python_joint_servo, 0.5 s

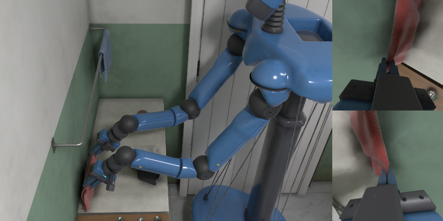R joints -30 38 67 -23 -66 -58, 729 65 907, 70 -1 -71, 71 0 70, 7. L joints 4 26 88 3 -69 -94, 730 249 907, 70 -1 -72, -72 1 -70, 12. Torso joints 621. Base. Camera 475 1187 2014, -4 -79 -62, -100 4 2
right.servo_j([-0.520, 0.657, 1.175, -0.395, -1.158, -1.013])
right.gripper.move(0.007)
left.servo_j([0.070, 0.446, 1.536, 0.060, -1.212, -1.648])
left.gripper.move(0.012)
torso.move(0.621)
base.move(0.000, 0.000, 0.000)

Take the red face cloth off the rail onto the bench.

right.servo_j([-0.545, 0.562, 1.244, -0.380, -1.189, -0.989])
right.gripper.move(0.006)
left.servo_j([0.074, 0.342, 1.596, 0.059, -1.219, -1.653])
left.gripper.move(0.008)
